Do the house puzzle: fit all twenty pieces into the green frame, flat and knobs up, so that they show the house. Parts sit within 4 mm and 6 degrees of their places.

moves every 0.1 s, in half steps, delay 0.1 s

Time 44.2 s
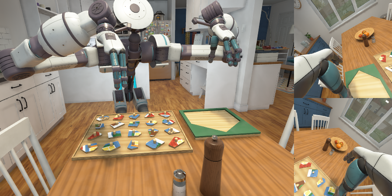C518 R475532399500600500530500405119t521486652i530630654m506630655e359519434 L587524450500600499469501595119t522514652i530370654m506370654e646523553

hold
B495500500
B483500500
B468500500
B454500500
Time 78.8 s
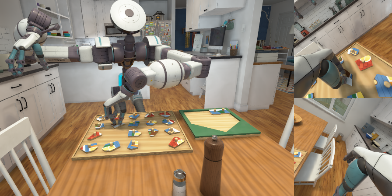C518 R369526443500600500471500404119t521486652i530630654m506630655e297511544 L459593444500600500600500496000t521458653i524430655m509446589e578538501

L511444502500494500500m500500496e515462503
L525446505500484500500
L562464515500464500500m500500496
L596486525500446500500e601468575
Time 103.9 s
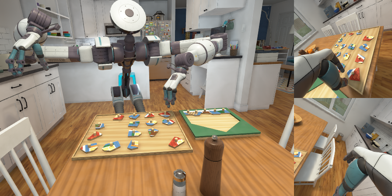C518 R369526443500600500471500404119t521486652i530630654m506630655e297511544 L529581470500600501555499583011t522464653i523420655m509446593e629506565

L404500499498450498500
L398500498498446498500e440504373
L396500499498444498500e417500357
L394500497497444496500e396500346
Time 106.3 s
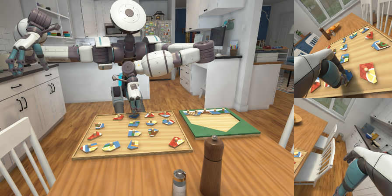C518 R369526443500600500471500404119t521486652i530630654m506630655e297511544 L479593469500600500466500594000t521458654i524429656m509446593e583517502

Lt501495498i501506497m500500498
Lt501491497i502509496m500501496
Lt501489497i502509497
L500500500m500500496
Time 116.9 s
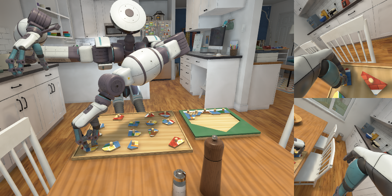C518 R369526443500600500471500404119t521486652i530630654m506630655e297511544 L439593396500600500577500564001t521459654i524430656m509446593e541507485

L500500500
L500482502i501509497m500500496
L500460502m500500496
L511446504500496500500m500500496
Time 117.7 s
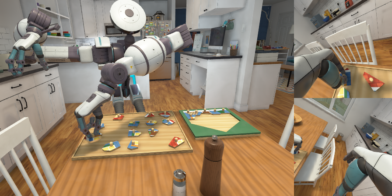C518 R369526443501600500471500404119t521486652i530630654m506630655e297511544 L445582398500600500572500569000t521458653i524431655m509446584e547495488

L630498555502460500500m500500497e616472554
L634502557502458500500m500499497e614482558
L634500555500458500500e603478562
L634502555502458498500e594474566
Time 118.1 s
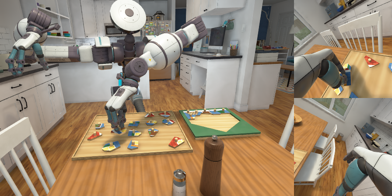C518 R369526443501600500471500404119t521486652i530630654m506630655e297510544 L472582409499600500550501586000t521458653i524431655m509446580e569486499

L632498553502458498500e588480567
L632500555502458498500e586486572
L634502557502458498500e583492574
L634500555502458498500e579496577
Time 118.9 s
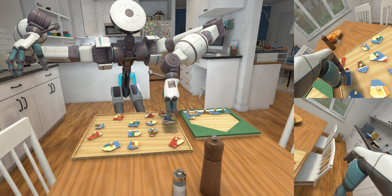C518 R369526443501600500471500404119t521486652i530630654m506630655e297511544 L528582432499600499492501600000t521458653i524431655m509445579e608487531

L619504549504462497500e555528577
L597510539504470497500e546546563
L576522529504476497500e533538545
L548532518502486498500e514524520
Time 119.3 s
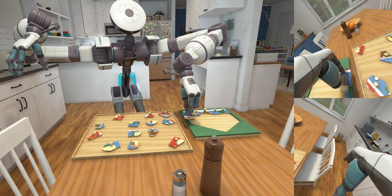C518 R369526443501600500471500404119t521486652i530630654m506630655e297511544 L552582442499600499466500594000t521458653i524431655m509445579e620493548

L524536510502492498500t502491497m500499500
L509528504
L504516499
hold
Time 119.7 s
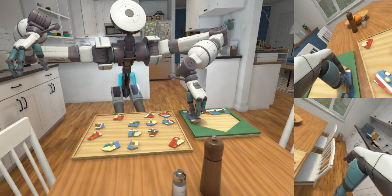C518 R369526443500600500471500404119t521486652i530630654m506630655e297511544 L559589444500600500459500591000t521458653i524431655m509444579e622497551

hold
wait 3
L502502498500498500500
hold
L502506498500498500500
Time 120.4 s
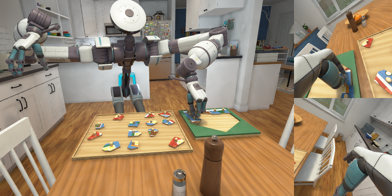C518 R369526443500600500471500404119t521486652i530630654m506630655e297511544 L559590444500600500459500591000t521458653i524431655m509444579e622498550

L502508500
L500510500
L498508500
L496506501
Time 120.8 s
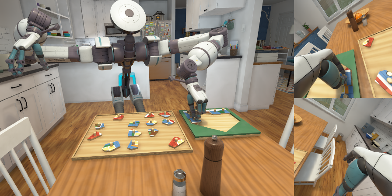C518 R369526443500600500471500404119t521486652i530630654m506630655e297511544 L560591444500600500458500591000t521458653i524431655m509444579e622498550

L496504501
L496502501
L496502501
hold
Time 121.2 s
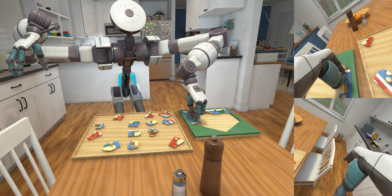C518 R369526443500600500471500404119t521486652i530630654m506630655e297511544 L559592444500600500458500591000t522458653i524431655m509444579e622499549

hold
hold
L498500500t501495499i500504499
Lt501500500i500501500
L498498500t500501500i500499500
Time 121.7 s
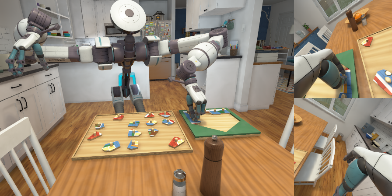C518 R369526443500600500471500404119t521486652i530630654m506630655e297511544 L559592444500600500458500591000t521458653i524430655m509444579e622499549

Lt500501500
Lt500501500i500499500
Lt500501500
L502496500t500505500i499495500m500500501
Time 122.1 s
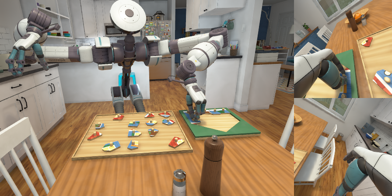C518 R369526443500600500471500404119t521486652i530630654m506630655e297511544 L558592444500600500458500591003t521460653i524429655m509444579e622499549

L502492500t500506500i499490499m500499504
L500478500i499492499m500502508e501486506
L498464500t500502500m500501505e499480506
L490456500t500499500m499501508e496474503
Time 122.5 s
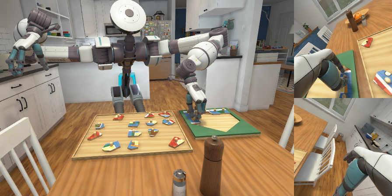C518 R369526443500600500471500404119t521486652i530630654m506630655e297511544 L558590444500600500458500591012t521465653i523421654m509444583e622498550

L476460502m499500507e490478492
L441470501e480478469
L407488505500498500500e465482441
L383498505e451484422
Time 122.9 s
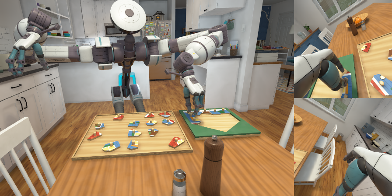C518 R369526443500600500471500404119t521486652i530630654m506630655e297511544 L553582444500600500458500591011t521464653i523419654m508446592e620493548

L373500505e441490411
L369502506e432492407
L373502507500498500500e426494408
L385508507e426496416
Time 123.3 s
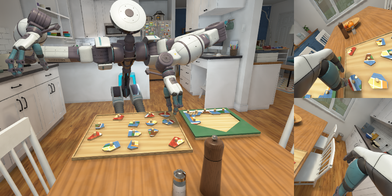C518 R369526443500600500471500404119t521486652i530630654m506630655e297511544 L527581446500600500457500590011t521464653i523419654m508446592e608490530

L403516506
L430526505
L454528502500500500500
L478522500
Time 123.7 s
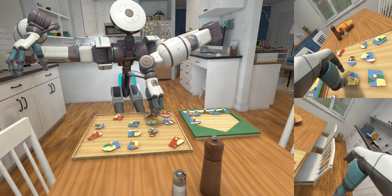C518 R369526443500600500471500404119t521486652i530630654m506630655e297511544 L506585447500600500456500590011t521464653i523419654m508446592e595492515

L492512499
L498504500
hold
hold
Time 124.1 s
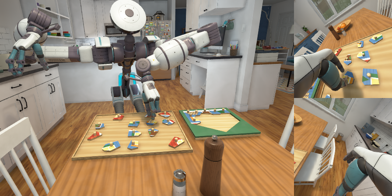C518 R369526443500600500471500404119t521486652i530630654m506630655e297511544 L503588447500600500456500590011t521464653i523419654m508446592e592494512

hold
hold
L500506500
L500514500t500499500e497504496
L500520500t500496500i500503500e495504495
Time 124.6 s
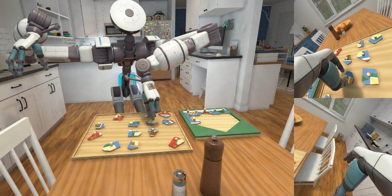C518 R369526443500600500471500404119t521486652i530630654m506630655e297511544 L503589447500600500456500590011t521464653i523419654m508446592e592494512

L500520500
L500518500t500496500
L500516500t500497500i500503500
L500512500t500497500
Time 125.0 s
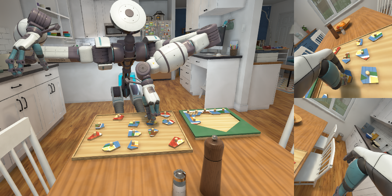C518 R369526443500600500471500404119t521486652i530630654m506630655e297511544 L503593447500600500456500590006t521460653i523422654m508446592e591496511

L500506500t500497500i500503500
L500502500t500497500i500503500
Lt500497500i500503500
Lt500501500i500504500
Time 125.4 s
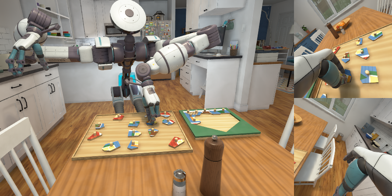C518 R369526443500600500471500404119t521486652i530630654m506630655e297511544 L503594447500600500456500590001t521457653i524425655m508446592e591497511

L500498500
L500482500i500502500
L500460500t500495499e504474509
L504446501500506500500t501491498i501504498m500500497e510462519
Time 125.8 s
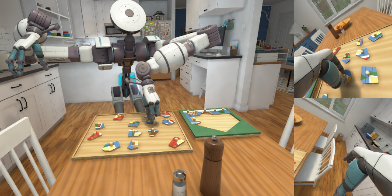C518 R369526443500600500471500404119t521486652i530630654m506630655e297511544 L503591447500600500456500590002t521458653i524427655m508446592e592496511

L513448504500518500500t501489497i501507497m501500496
L533466504500540500500i501508497
L552486507502560502500t501492498m500500496e583496588
L565496508502572502500m500500496e590502603
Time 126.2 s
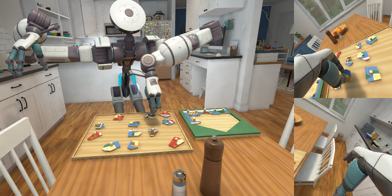C518 R368526443501600500471500404119t521486652i530630654m506630655e297511544 L507582448501600500475500597000t521455652i524427654m509446589e598490518

L567498508501576504500m500500496e583502607
L560500507501572504500m500500496e557486589
L550500507501560504500e535476567
L543500504500554502500m500500496e524478551
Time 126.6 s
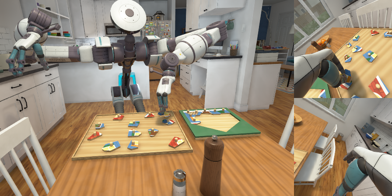C518 R369526443500600500471500404119t521486652i530630654m506630655e297511544 L520582450501600500527499596000t521455653i524427654m509445583e613489538

L543500502500550502500e517486539
L542502505501546504500m500499497e518506533
L539500503501544504500e529540533
L537502503500544502500e532570529
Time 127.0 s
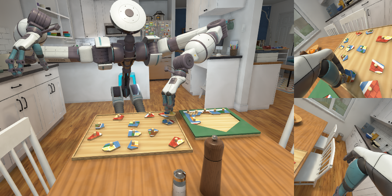C518 R369526443501600500471500404119t521486652i530630654m506630655e297511544 L528582450501600500558500581000t521455653i524427654m509445580e618486547

L537502503502544502500e531582527
Re500498500 L540502505502550502500e526592520
L543500504502556502500e519600513
L548500505500560502500e509590502
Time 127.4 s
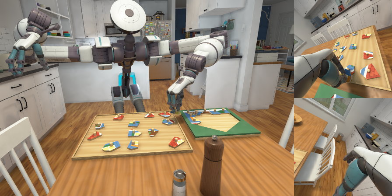C518 R369526443500600500471500404119t521486652i530630654m506630655e297511544 L537582451500600500583500556000t521455653i524427654m509444579e624502553

L556502506502566502500e498566488
L564502506502574500500e489540474
L569502508502582500500e483524461
L570500507504588499500e477514451
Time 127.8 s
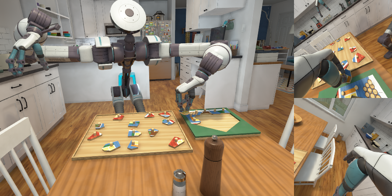C518 R369526443500600500471500404119t521486652i530630654m506630655e297510544 L549582453500600499600500510000t521455653i524427654m509444579e625516552

L570500507504586499500e471508442
L566500506504582497500e469502443
L556508506504568497500e473494450
L543518504503554495500e479490463
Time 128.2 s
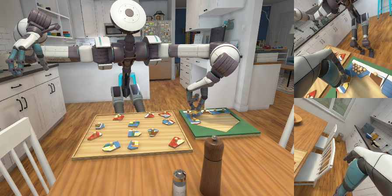C518 R369526443500600500471500404119t521486652i530630654m506630655e297510544 L563582454498600498587501451000t521455653i524427654m509444579e620519543

L529530503503536495500e482496471
L516534501503520495500
L506530501
L502520502
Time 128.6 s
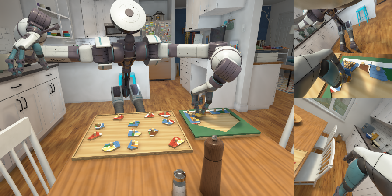C518 R369526443500600500471500404119t521486652i530630654m506630655e297510544 L568588455499600500574501433000t521455653i524427654m509444579e617518538

L502506500500500498500
hold
L500500500
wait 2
L500502502500494500500
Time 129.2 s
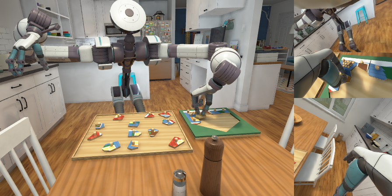C518 R369526443500600500471500404119t521486652i530630654m506630655e297510544 L569590455500600500574500433000t521455653i524427654m509444579e617520537

L500502502500488500500
L500504502500490500500
L500508500
L498510500
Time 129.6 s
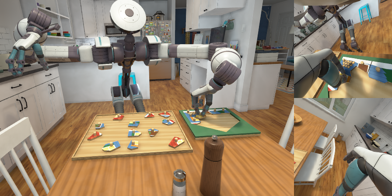C518 R369526443500600500471500404119t521486652i530630654m506630655e297510544 L569590455500600500578500437000t521455653i524427654m509444579e617520539

L498510500
L496508501
L494504501t502492498m500500499
L494502501
